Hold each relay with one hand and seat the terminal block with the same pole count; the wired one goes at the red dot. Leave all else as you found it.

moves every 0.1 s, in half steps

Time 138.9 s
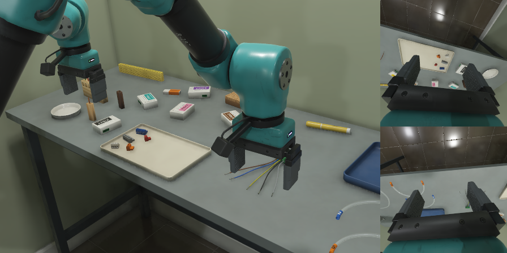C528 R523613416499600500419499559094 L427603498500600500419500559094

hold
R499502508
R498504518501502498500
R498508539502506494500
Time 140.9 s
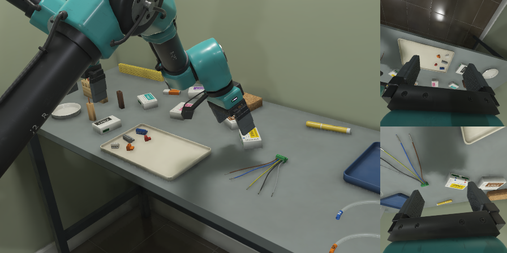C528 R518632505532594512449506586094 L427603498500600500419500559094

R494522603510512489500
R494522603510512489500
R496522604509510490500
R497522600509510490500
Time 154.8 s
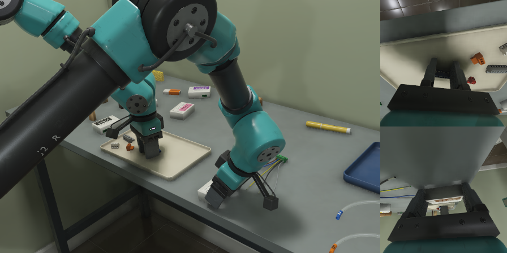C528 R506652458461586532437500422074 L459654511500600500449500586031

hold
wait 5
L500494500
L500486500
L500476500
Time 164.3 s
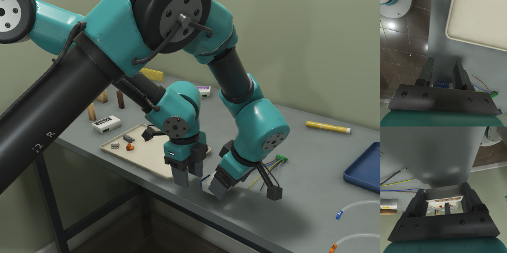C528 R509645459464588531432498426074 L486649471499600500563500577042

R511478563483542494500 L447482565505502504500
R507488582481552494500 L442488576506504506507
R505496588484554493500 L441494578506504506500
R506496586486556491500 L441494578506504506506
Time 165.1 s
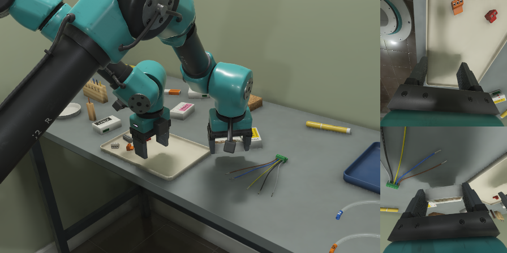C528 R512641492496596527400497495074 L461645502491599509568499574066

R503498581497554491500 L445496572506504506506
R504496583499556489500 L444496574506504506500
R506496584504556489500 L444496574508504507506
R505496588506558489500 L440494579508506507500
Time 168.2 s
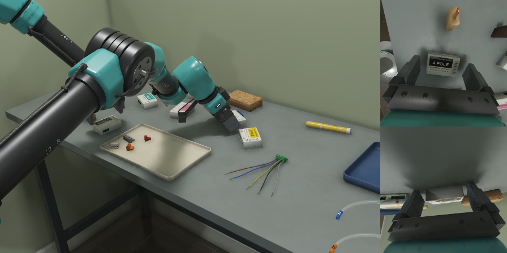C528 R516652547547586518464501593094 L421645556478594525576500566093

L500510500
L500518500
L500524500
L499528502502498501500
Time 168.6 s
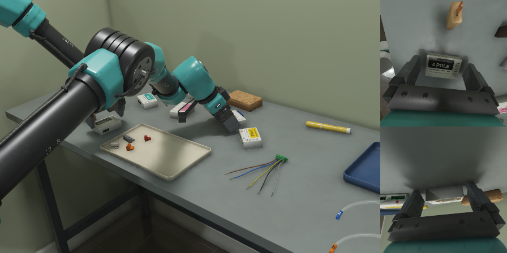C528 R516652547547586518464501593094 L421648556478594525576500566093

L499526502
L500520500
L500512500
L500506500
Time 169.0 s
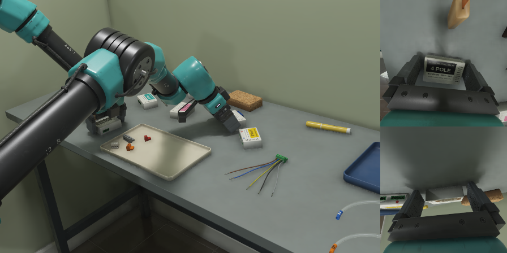C528 R516652547547586518464501593094 L421653556477594526575500566093

hold
hold
L500500500500500500460
L500500500500500500460
L500500500500500500460
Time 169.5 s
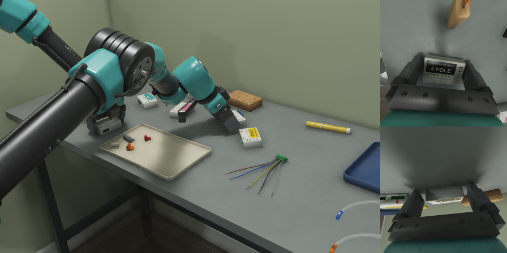C528 R516652547547586518464501593094 L421653556477594526575500566089

L500500500500500500460
L500500500500500500460
L500500500500500500490
L500500500500500500490
L500500500500500500490
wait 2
L500498500
L498496499
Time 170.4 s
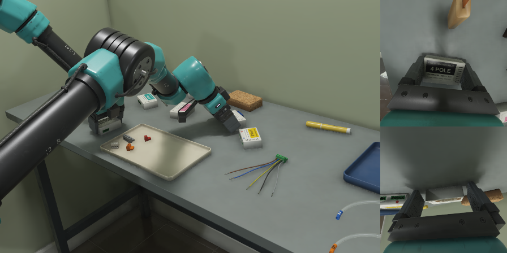C528 R516652547547586518464501593094 L421653556477594526575500566075

L489492496500498500500
L475492492498494499500
L462494488498492499500
L449496481500488500500
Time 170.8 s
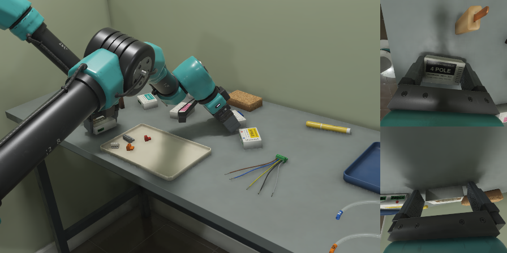C528 R516652547547586518464501593094 L416652554477594524573500569075

L442498477500486500500
L442502477500486500500
L451504482500488500500
L462506488500492500500
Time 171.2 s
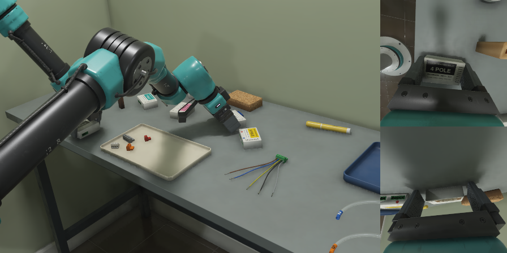C528 R516652547547586518464500593094 L405652550475594523566500575075

L479506493
L490506497499498502500
L498506499
hold
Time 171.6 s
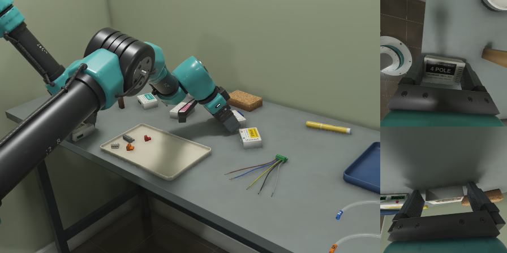C528 R516652547547586518464501593094 L401653549473594522564500577075

L500502500500500500519
hold
hold
hold
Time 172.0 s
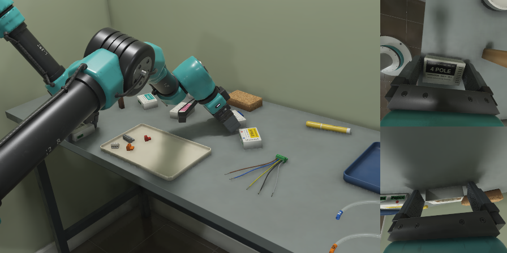C528 R516652547547586518464501593094 L401653549473594522564500577089

hold
hold
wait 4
R500494500 L500500500496500494500
R500484500 L500500500492500491500
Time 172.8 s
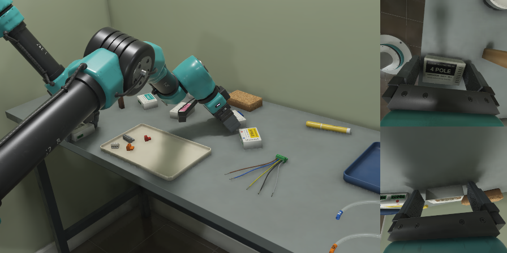C528 R516651547547586518464501593094 L401653549476595520564500577094

R498472499 L497500501486500485500
R494466498498498499496 L497500501482500479500
R477462493495492503500 L497500503479500474500
R458468486490486505491 L499500504478500472500
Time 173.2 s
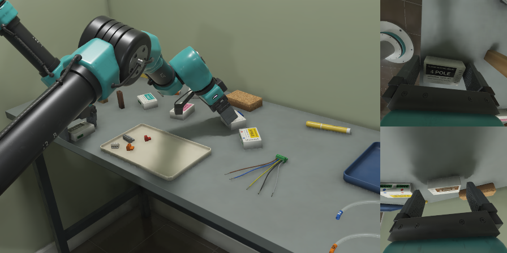C528 R512644545545587517460503592086 L401653549492599506564500577094

R433476478485478508500 L497500503478500472500
R413490472480470510491 L497500501477500474500
R399496467479466512500 L497498503477500474500
R394502463479464514490 L497496503477500474500
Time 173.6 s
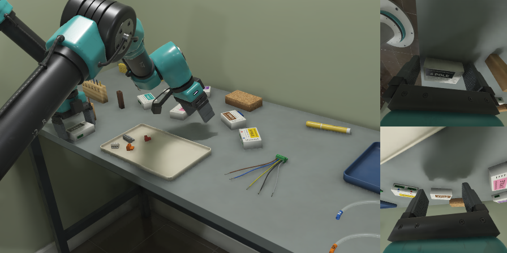C528 R493642539535592514440511580069 L400653550512599490564500577094

R390502462479462514500 L497494501477500474500
R388502462479460514491 L497494501477500474500
R388502462480460517500 L497496501477500474500
R390500464482460517491 L499496502479502474500
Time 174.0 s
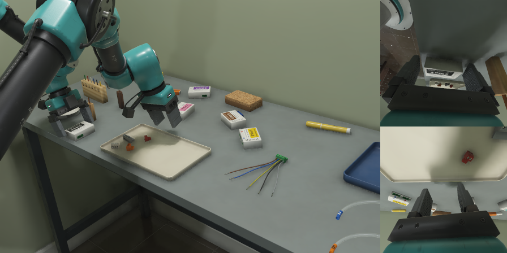C528 R469642531522597509419513556051 L400652550531591474564500577094

R388502463484460518500 L499496502483502480500
R390502462486460518491 L497498501489500488500
R392504463486460517500
R397504467488462517495 L500500500
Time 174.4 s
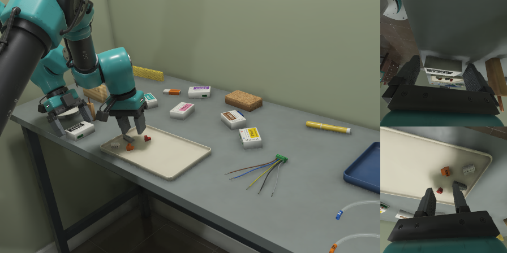C528 R446643522508600503404507528034 L399652550538587468564500577094

R414508472491468516500
R435512479494474513500
R458512486498484508500
R479510493499492504500
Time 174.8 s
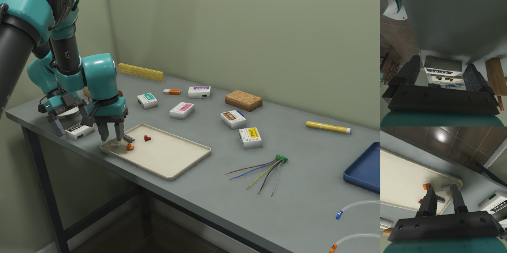C528 R434645518501600500401501512033 L400652550538587468564500577094

R490508497
hold
hold
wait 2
R501504498 L500502500
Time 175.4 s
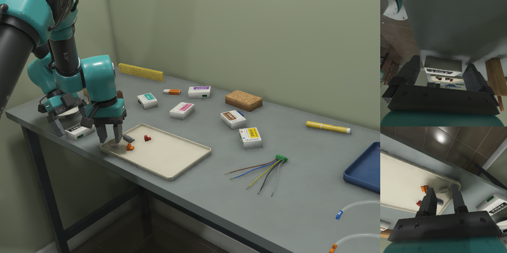C528 R433646518500600500401500511033 L399652550538587468564500577094

R501512498 L500504500
R501520498 L500504500
R501524498 L500502500
R501522498 L500502500
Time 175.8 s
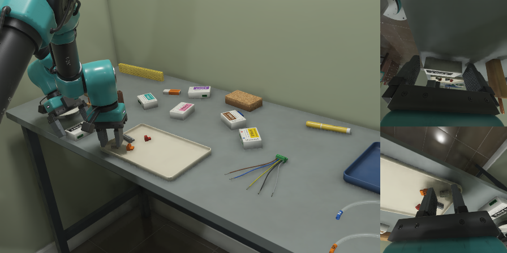C528 R433649518500600500401500512033 L399652550538587468564500577094

R500516500 L500502500499500497460
L500500500499500497460
R500502500500502500500 L500500500500500500460
L500500500500500500460
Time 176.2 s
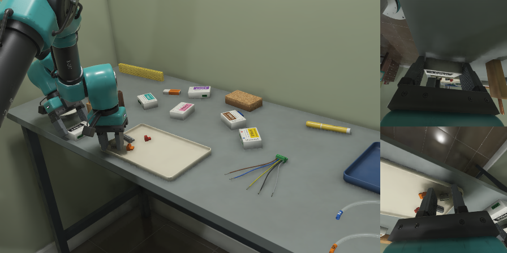C528 R433651518500600500401500512033 L400652550539586468564500577075

L500500500500500500490
L500500500500500500490
R500500500500500500467 L500500500500500500490
L500500500
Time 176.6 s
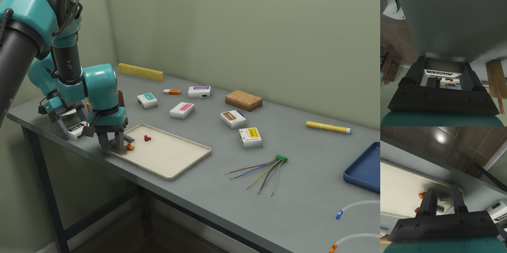C528 R433651518500600500401500512033 L400652550539586468564500577074

hold
hold
hold
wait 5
R500498500
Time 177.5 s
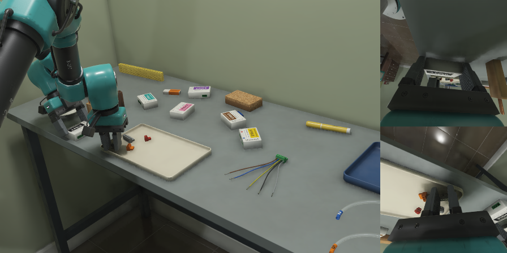C528 R433651518500600500401500512020 L400652550539586468564500577074

R500494500
R500486500
R497476501500498500500
R495468503500496500500
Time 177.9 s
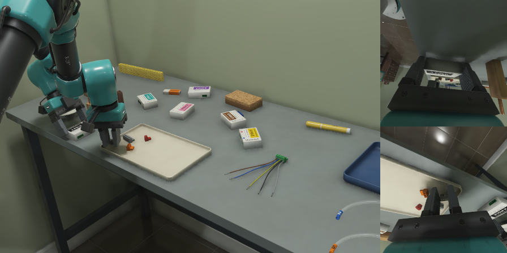C528 R433648518500600500401500511020 L400652550539586468564500577074

R489466509500488500500
R478468516500478500500
R463480524500464500500
R452492531498454499500
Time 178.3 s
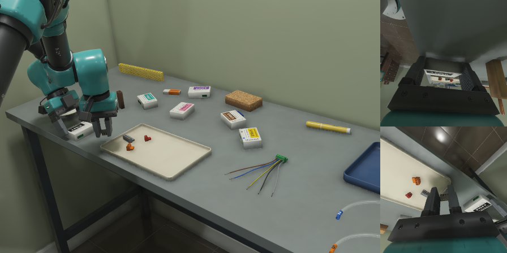C528 R428642521500600500400500495020 L400652550539586468564500577074

R446502537498448499500
R446508537500446500500
R455518529502456501500
R465526522500468500500
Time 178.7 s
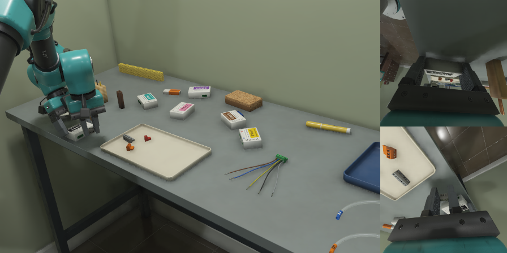C528 R417644528500600500409500459020 L400652550539586468564500577074

R481532513500482500500
R492534506500492500500
R497528501
R498522499
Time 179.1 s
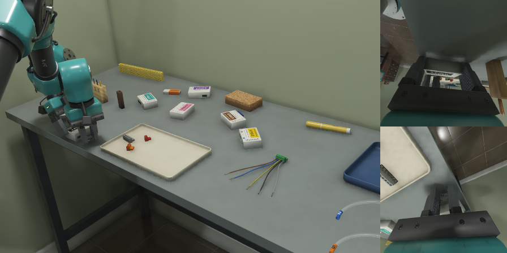C528 R414651530500600500413500450020 L400652550539586468564500577074

R500514500
hold
R502502501
R500502500500500500512
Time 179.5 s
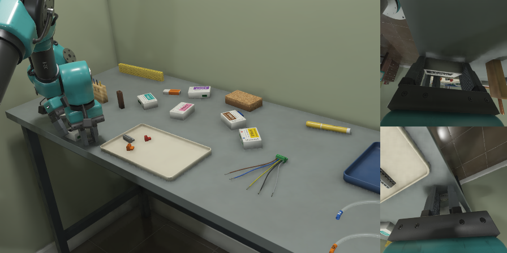C528 R414652530500600500413500451020 L399652550539586468564500577074

hold
hold
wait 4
R500502500
R500504500
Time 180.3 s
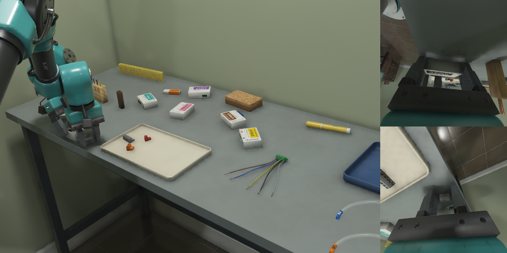C528 R414653530500600500413500451032 L400652550539586468564500577074

R503506499
R503508499
R500506500
hold
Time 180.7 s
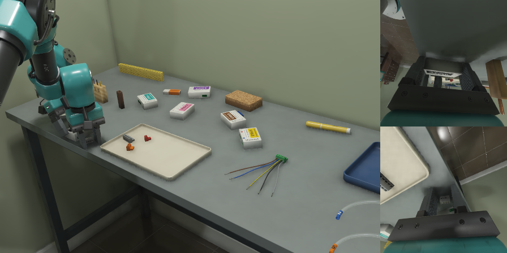C528 R414654530500600500413500451032 L400652550539586468564500577074

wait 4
R500502500
hold
R500502500
hold
R500502500500500500468
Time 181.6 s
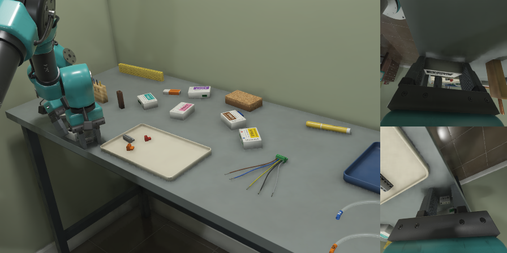C528 R414654530500600500413500451032 L400652550539586468564500577074

hold
hold
hold
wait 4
R500498500
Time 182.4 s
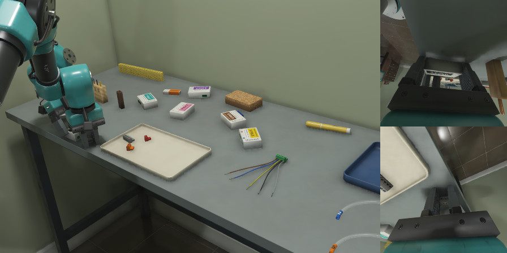C528 R414655530500600500413500451020 L400652550539586468564500577074

R500492500
R500484500
R500474500500498500500
R502464501500496500500
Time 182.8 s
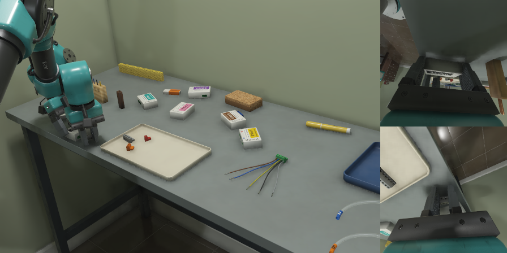C528 R414651530500600500413500450020 L400652550539586468564500577074

R508464496500486500500
R511474493500474500500
R513492494500466500500
R509508497500462500500
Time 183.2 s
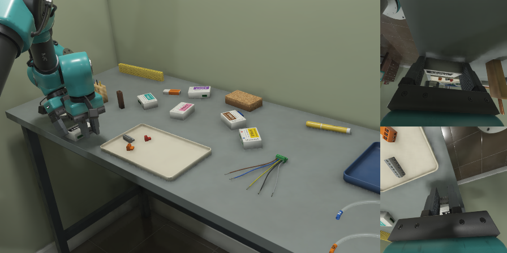C528 R416646529500600500423500436020 L399652550539586468564500577074

R503522503499468502500
R496526507500478500500
R491522510500488500500
R489514509
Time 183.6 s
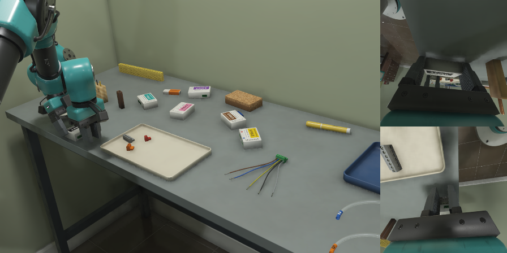C528 R416651530500600500436500423020 L399652550539586468564500577074

R494508504
hold
hold
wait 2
R497502503
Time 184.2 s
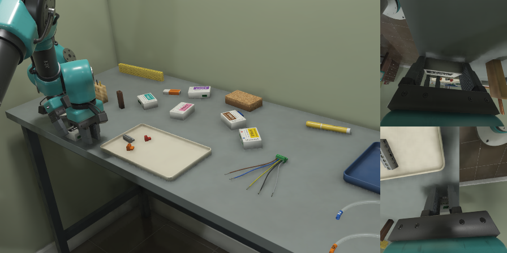C528 R415652531499600500436500423020 L400652550539586468564500577074

R491504508
R486506512
R483508513499500497500
R486506512
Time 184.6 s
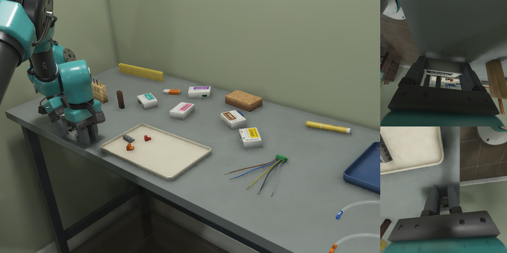C528 R412653533500600499436500423020 L400652550539586468564500577074

R491500510500500500500
R494500506
R494502504
R494500504
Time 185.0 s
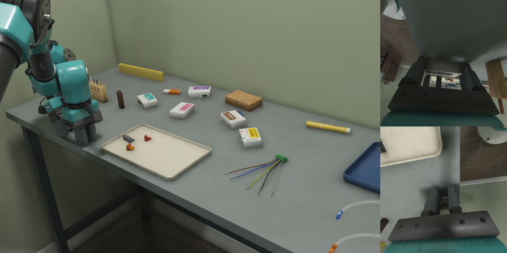C528 R411653534500600499436500423020 L400652550539586468564500577074

hold
hold
R499500502
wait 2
R498500499
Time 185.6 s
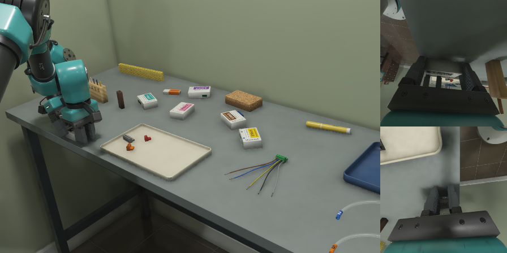C528 R410653535500600499436500423020 L399652550539586468564500577074

R499500497502500501500 L503500497
hold
R499500497
hold
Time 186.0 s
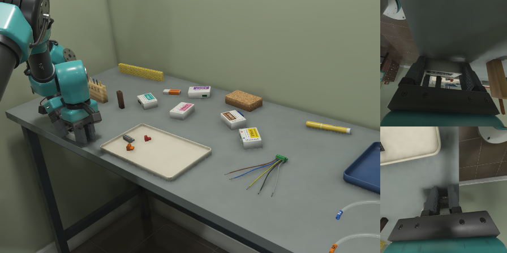C528 R410653534500600500436500423020 L400652550539586468564500577074

hold
R498500499
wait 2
R499500502
R499500504499500502500 L503502499
R496500505501500503500
hold
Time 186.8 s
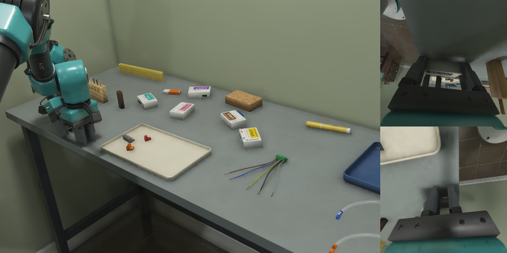C528 R410653535499600500436500423020 L400652550539586468564500577074

L503502497
R497500503
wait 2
R496500505 L506502496498498499500
R494500506501500503500
R492502506503500503500 L506502494
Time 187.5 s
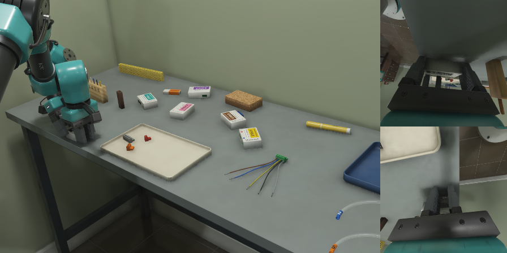C528 R410653535499600500436500423020 L400652550539586468564500577074

R491502508 L506502494499498497500
R491502508 L509504492
R489502509503500503500
R489502509
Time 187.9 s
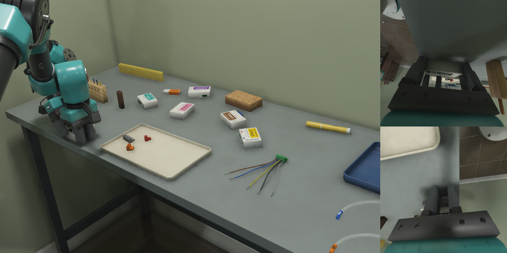C528 R409653536498600501436500423020 L400652550539586468564500577074

R489502507 L509504492
hold
R491502508
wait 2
R494500504500500500500 L506502494
R495498503499500497500 L504502495
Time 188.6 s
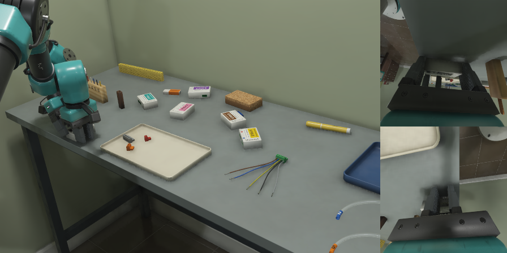C528 R409653536499600501436500423020 L400652550539586468564500577074

R497498501499500497500 L501502498500500500500
R500500500 L500500500
R503500499500500500500 L497500501
R505500497498500499500 L497500503
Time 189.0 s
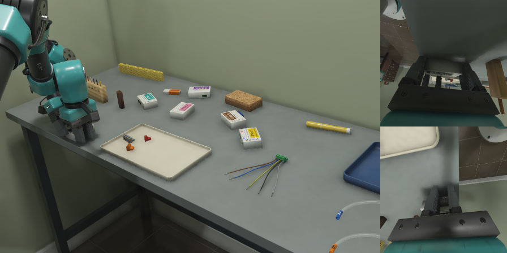C528 R409653536500600500436500423020 L399652550539586468564500577074

hold
L497500503501502503500
R503500497
hold
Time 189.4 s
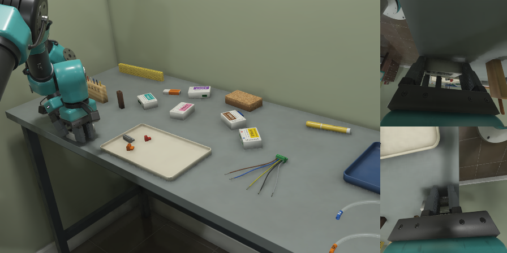C528 R409653536500600499436500423020 L400652550539586468564500577074

hold
R503500499500500500510
R502500501500500500509 L497500501502500501500
R500500500 L500500500
R500500500 L501500498500500500500
